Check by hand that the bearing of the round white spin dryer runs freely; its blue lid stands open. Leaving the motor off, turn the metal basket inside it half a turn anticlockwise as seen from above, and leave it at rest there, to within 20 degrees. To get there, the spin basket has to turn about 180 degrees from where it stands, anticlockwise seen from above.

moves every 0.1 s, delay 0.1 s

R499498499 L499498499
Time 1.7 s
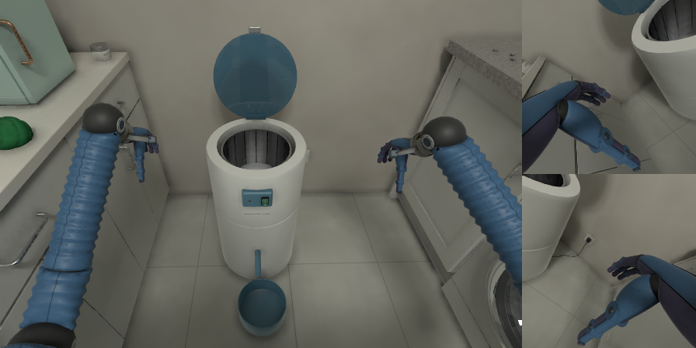C543 R599645405500600500497500600116t515473639i523611642m506611642r489611637e646638277 L413641411500600500503500400116t515527639i523389642m506389642r489388637e393656288

Rt508505502i500504499m500501500
Rt539529504i501518493m500510500r500505499
Rt567567490i502529487m499533495r498520496
Rt560599465i503539475m499541490r495534489
Rt514608447i502524483m498540481r493539480
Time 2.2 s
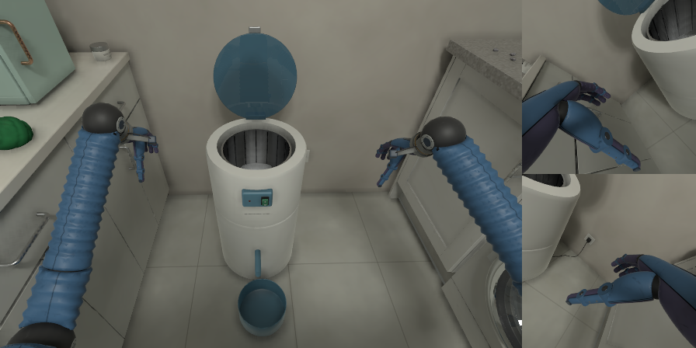C543 R599645405500600500497500600100t575521636i525636632m506636640r488627635e646638277 L413640411500600500503500400116t515527639i523389642m506389642r489388637e393656288

Rt480577457i501512490m499525483r495524484
Ri501508492m499512490r498512489
Rt485511495i501504496m500500499r499505495
Rt493497507i502492508m500460523r500487511
Rt489487516i503480517m500392514r504431527
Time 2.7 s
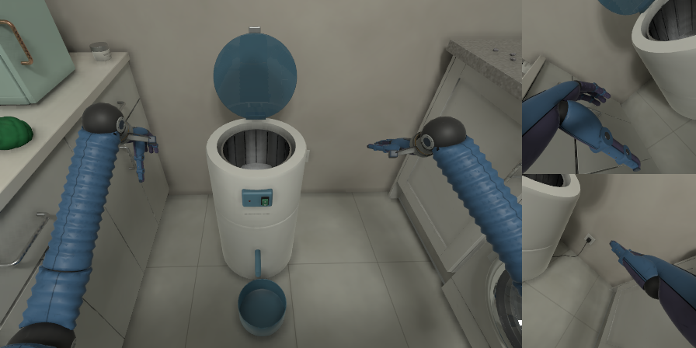C543 R599645405500600500497500600029t566617586i527658614m504665624r482660615e646638277 L413640411500600500503500400116t515527639i523389642m506389642r489388637e393656288

Rt481480518i502467524m501372458r508378494
Rt474480514i501475516m502416423r508394437
Rt481486507m501476439r503448423
Rt491493502i500492504
Rt497497502m500501494
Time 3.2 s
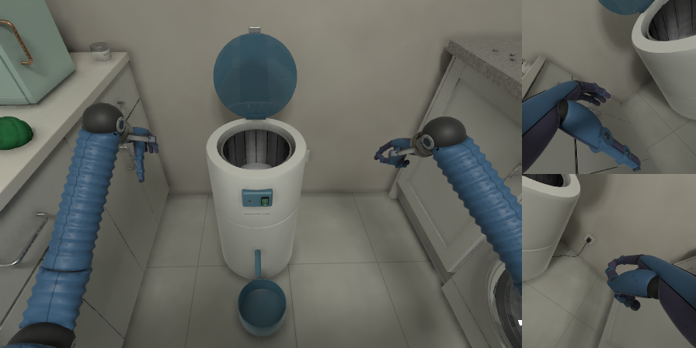C543 R599645405500600500497500600000t537592607i530623640m506530571r491528568e646638277 L413640411500600500503500400116t515527639i523389642m506389642r489388637e393656288

Rr500501497
R495495501t498499499
R489491504501501500500t499500498i500499500
R477486509502502500500
R465482514502503499500
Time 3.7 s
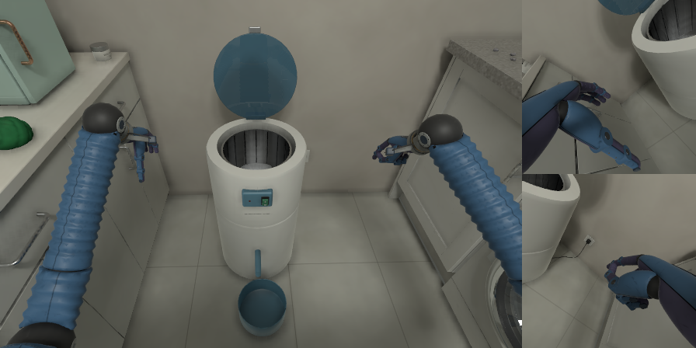C543 R596643407500600500498500600000t534590607i530618642m506530567r491529562e644638279 L413640411500600500503500400116t515527639i523389642m506389642r489388637e393656288

R456481518502503499500
R452482520502504500500 L499499499
R450486521503504500500
R449489521503503499500
R449492522502503499500 L500498499
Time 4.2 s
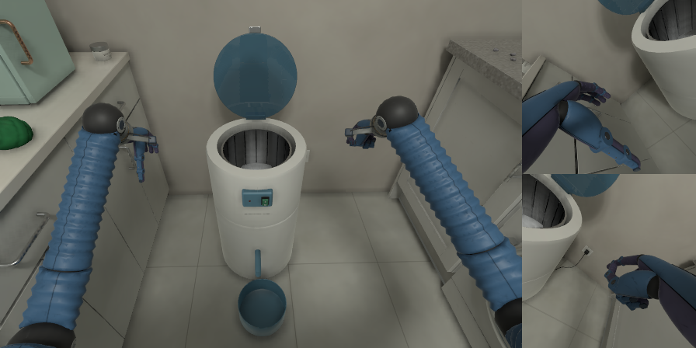C543 R572636417500600504504496600000t534590607i530618642m506530567r491529562e629640295 L413641410500600500503500400116t515527639i523389642m506389642r489388637e393656288

R449494522502503500500
R449497522503503500500
R449499522503504499500
R449501522503504499500
R449504522503503500500e460497521
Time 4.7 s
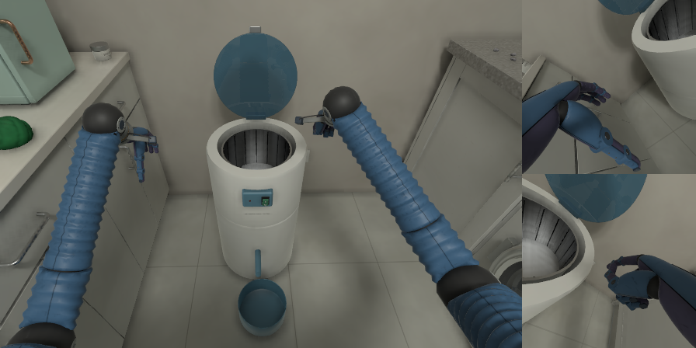C543 R545635430502600508511492599000t534590607i530618642m506530567r491529562e607640311 L413641410500600500503500400116t515527639i523389642m506389642r489388637e393656287

R450507522503503500500e460496519
R450510521503503500500e458496517
R452514520503503500500e458497514
R455519519503504500500e460498511
R464524516503504500500
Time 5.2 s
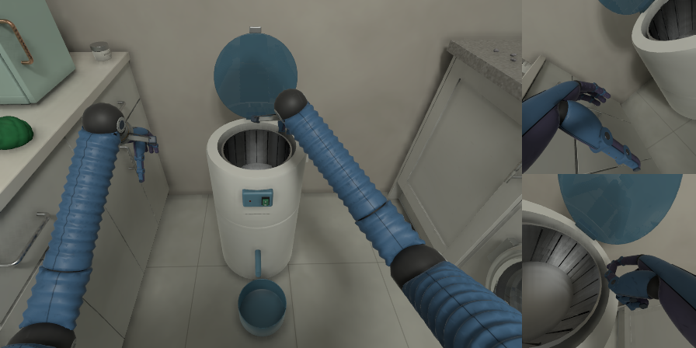C543 R518641442503599512517488598000t534590607i530618642m506530567r491529562e586638321 L413641410500600500503500400116t515527639i523389642m506389642r489388637e394656287

R474528511504503500500
R486531506503503500500
R496530504503503500500
R503525505502502500500
R507519508502501500500
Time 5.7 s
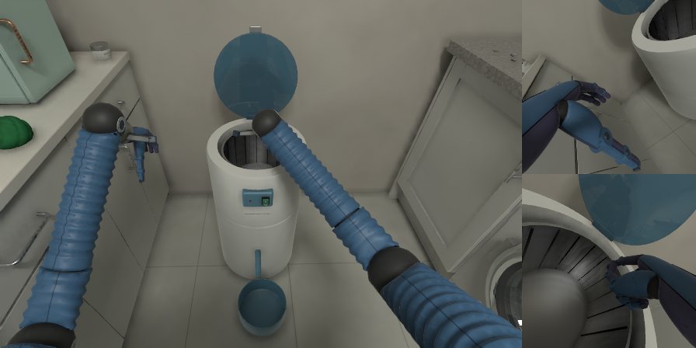C543 R509655447504599515522484596000t534590607i530618642m506530567r491529562e574640320 L413641410500600500503500400116t515527639i523389642m506389642r489388637e394656287

R509512511501501500500
R509507512
R508502510
R507499507i500503499
R506498505
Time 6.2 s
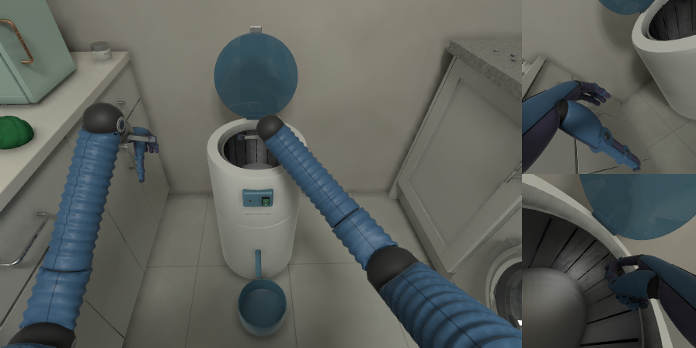C543 R512662453504599517523483596000t534590607i530610645m506530567r491529562e573640321 L413641410500600500503500400116t515527639i523389642m506389642r489388637e394656288

Ri499508498
Ri498509497
Ri498512496
Ri497514496 L500498499
R503499502500500500500i497514496
R501499504500498500500i497516495
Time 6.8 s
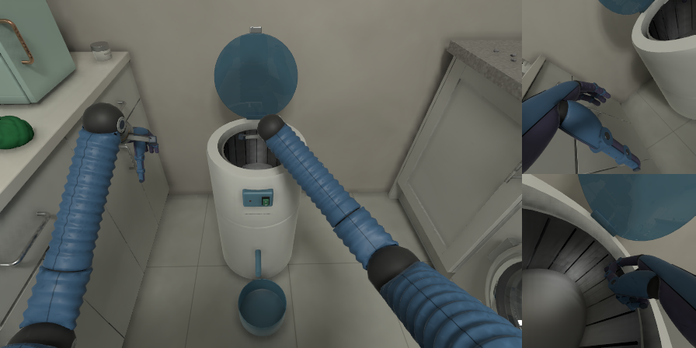C543 R512662453504598517522482596000t534590607i530607646m506530567r491529562e574640321 L413641410500600500503500400116t515527639i523389642m506389642r489388637e394656288

R498498507499494500500i498518493 L501498500
R494497510499490500500i498519493e501489509
R490497511499487500500i498520492
R488496510500485501500i499521492 L501498499
R485495509500483501500i500522491
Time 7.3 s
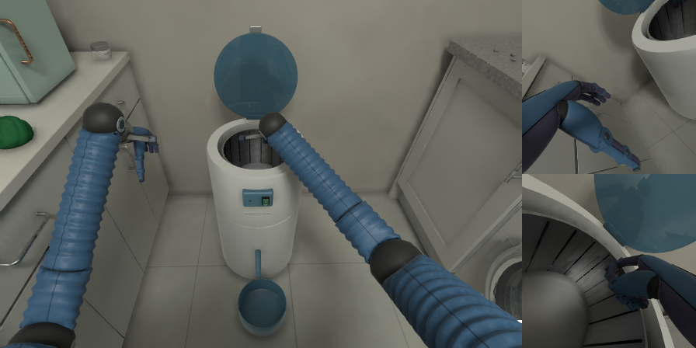C543 R507662457502598517504483598000t534590607i527610645m506530567r491529562e575637323 L413641411500600500503500400116t515527639i523389642m506389642r489388637e394656288

R484495508500483501500i501523490
R483494505500483501500i501524490
R483494503501482501500i502527488
R482494501501482501500i502527488
R482494499501483501500i503526488
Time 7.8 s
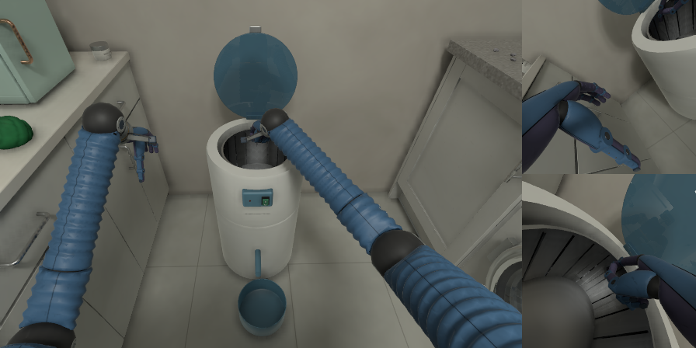C543 R498662458496599516471483594000t534590607i527613643m506530567r491529562e575633326 L413641410500600500503500400116t515527639i523389642m506389642r489388637e394656287

R483495496501483501500i503527487
R483495494501482501500i504528486
R483494492500482502500i504528486
R484494490500482502500i505528486
R486494488501481501500i505529485
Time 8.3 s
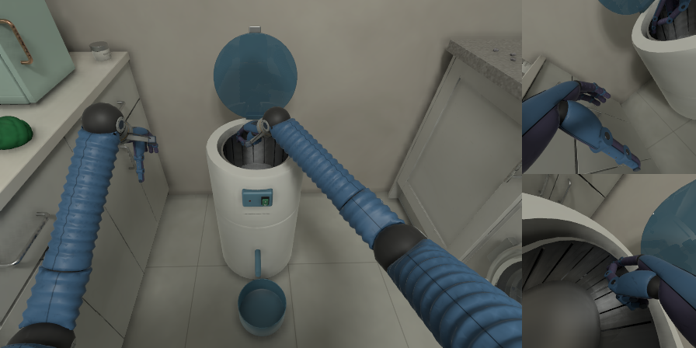C543 R490662455492599514445484582000t534590607i527614643m506530567r491529562e576630328 L413641410500600500503500400116t515527639i523389642m506389642r489388637e394656287

R487494486501481501500i506529485 L501498499
R488494484500481502500i507529484e502495503
R490494482500481502500i508529484
R492494482500481502500i508530484
R494494481500481502500i509528484
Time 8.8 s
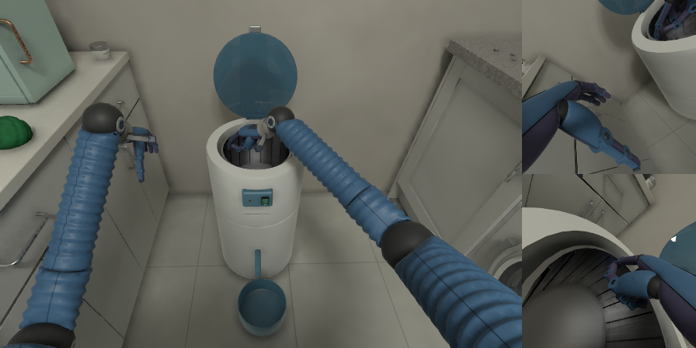C543 R486662446487599510419484557000t534590607i527617642m506530567r491529562e580628329 L413641410500600500503500400116t515527639i523389642m506389642r489388637e393656287

R496494480500480502500i510528484
R498494480500480502500
R500494480500480502500i511527484
R503494481500480502500i512526485
R506494482500479501500
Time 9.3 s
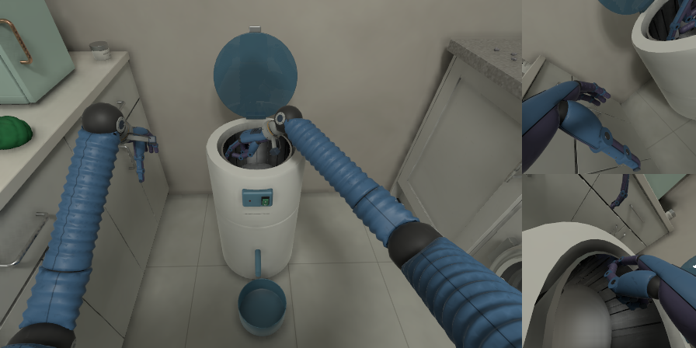C543 R489662437484599505405484528000t534590607i527619641m506530567r491529562e583628328 L413641410500600500503500400116t515527639i523389642m506389642r489388637e393656287

R508494482500479501500i513525485
R509495483500479502500
R510495486499480502500i514523486 L500498499
R509495488499482501500i515522486
R508495490499484501500i515521487
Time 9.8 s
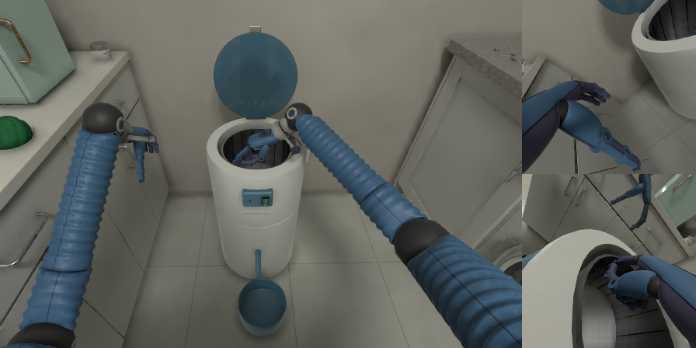C543 R496662431484599500401484497000t534590607i527622641m506530567r491529562e587626328 L413641410500600500503500400116t515527639i523389642m506389642r489388637e393656287

R506495491500486502500i516521487
R503495493500489502500i516520487
R500495494i517520487
R497495494499495501500i518519488
hold
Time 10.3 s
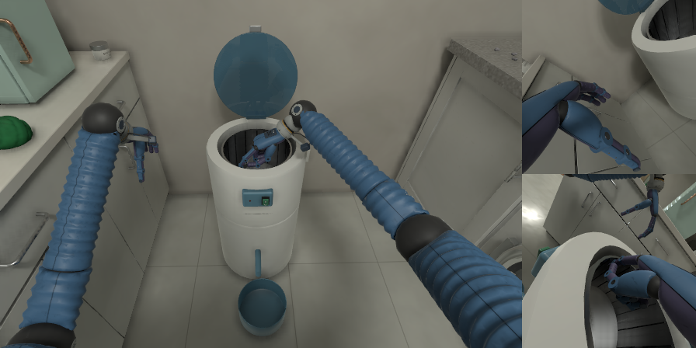C543 R500662429484599498402484485000t534590607i528620641m506530567r491529562e587624330 L413641410500600500503500400116t515527639i523389642m506389642r489388637e394656287

R496496494
Ri518519488
R498494497
R500489502
R503479508i517519487
R506468513i514515489
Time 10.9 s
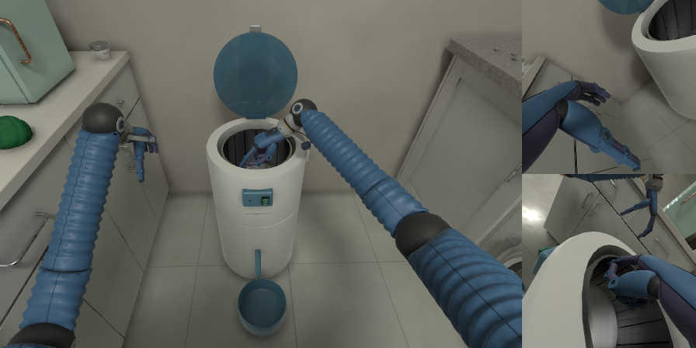C543 R501661430484599497402484485000t534590607i533623641m506530567r491529562e586623331 L413641410500600500503500400116t515527639i523389642m506389642r489388637e393656287

R506459514i512510491e492471518
R504454512i497495504
R502453510i489484511
R497453506i488483510 L500498499
R494451503i490490505 L500498499
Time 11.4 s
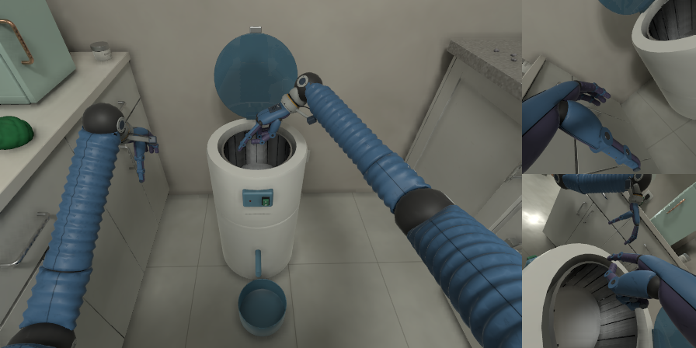C543 R503641438483599497403483482000t534590607i540629636m506530567r491529562e585611338 L413641410500600500503500400116t515527639i523389642m506389642r489388637e394656287

R492452501i494496502
R491457500
R491463500
R492472499
R494480499
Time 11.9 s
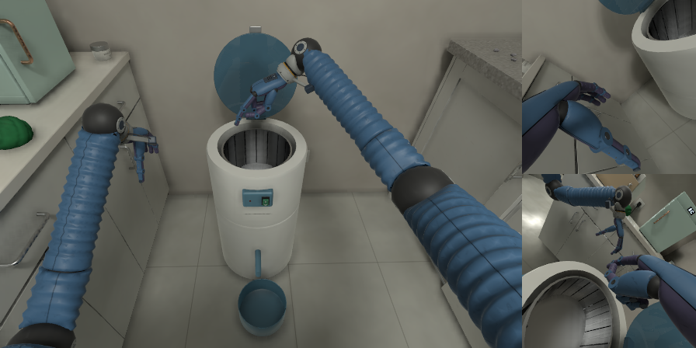C543 R499620439483599497403483482000t534590607i530618642m506530567r491529562e582601343 L413641410500600500503500400116t515527639i523389642m506389642r489388637e394656287

R497489499e496491504
R500494499 L501497500
hold
R501498499
hold
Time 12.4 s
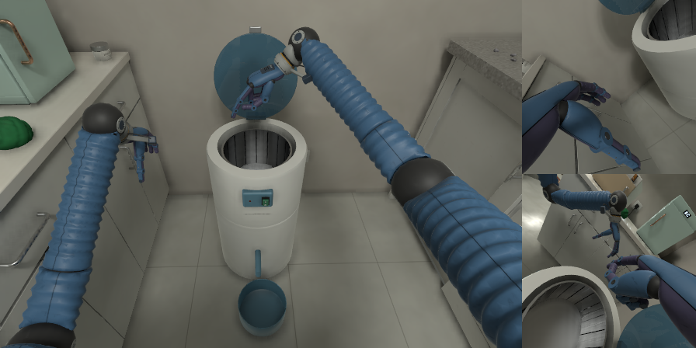C543 R497613439483599497403483482000t534590607i530618642m506530567r491529562e581597344 L413641410500600500503500400116t515527639i523389642m506389642r489388637e394656287

L501498499
hold
R501496498
hold
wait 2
R501498499
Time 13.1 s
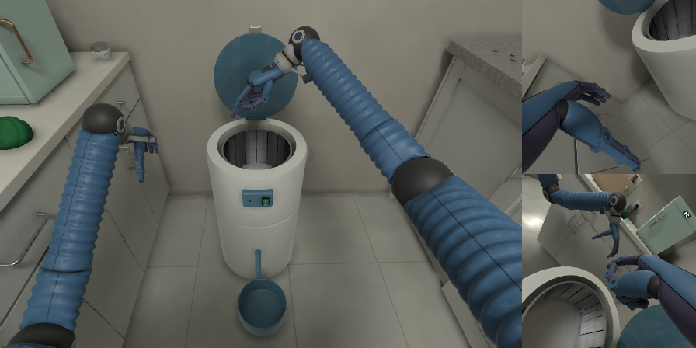C543 R497613439483599497403483482000t534590607i530618642m506530567r491529562e581597344 L413641410500600500503500400116t515527639i523389642m506389642r489388637e394656287

hold
hold
hold
hold
hold
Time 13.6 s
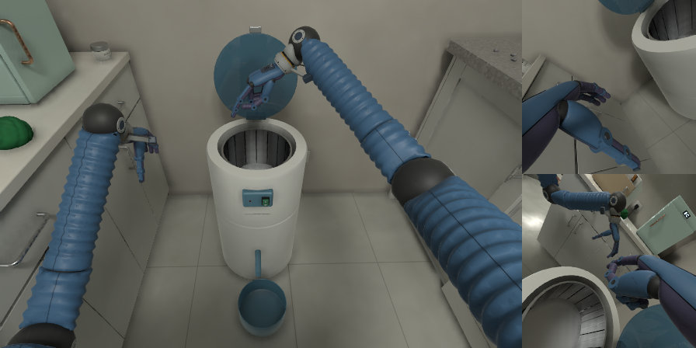C543 R497613439483599497403483482000t534590607i530618642m506530567r491529562e581597344 L413641410500600500503500400116t515527639i523389642m506389642r489388637e394656287

hold
hold
hold
hold
hold
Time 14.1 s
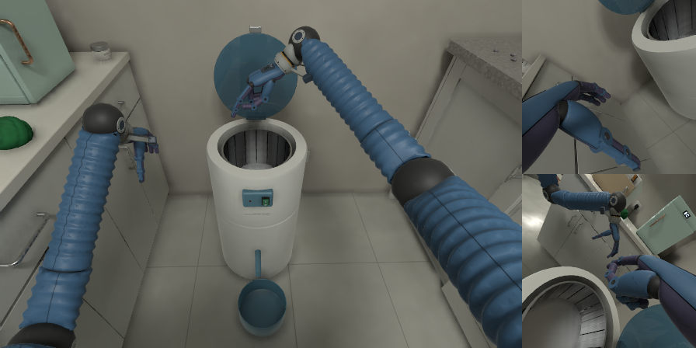C543 R497613439483599497403483481000t534590607i530618642m506530567r491529562e581597344 L413641410500600500503500400116t515527639i523389642m506389642r489388637e394656287

done
